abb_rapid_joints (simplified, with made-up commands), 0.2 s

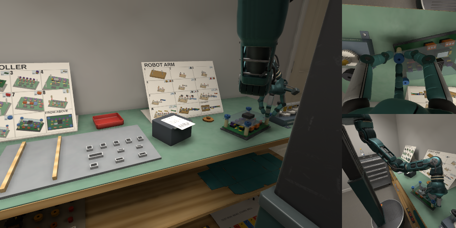R joints 54 40 68 -36 -89 -120, 339 -472 75, 0 0 -100, 50 86 0, 29, tips 0 -24 153, 20 11 153, -19 11 153. Torso joints 715. Base. Camera -170 290 365, 83 -43 -36, -45 -89 3
MoveAbsJ [54.5,40.0,67.5,-35.7,-88.9,-119.8], v10, fine, tool0;
g_MoveTo 29.3;
Set_thumb [0.0,-23.6,152.8];
Set_index [19.9,11.5,153.4];
Set_middle [-19.4,11.2,152.7];
Set_torso [715.4];
Set_base [0.0,0.0,0.0];

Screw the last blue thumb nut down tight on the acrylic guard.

MoveAbsJ [56.8,34.7,77.4,-23.2,-78.9,-145.6], v300, fine, tool0;
g_MoveTo 30.5;
Set_thumb [0.0,-23.0,152.7];
Set_index [20.9,11.7,152.5];
Set_middle [-20.2,11.5,152.7];
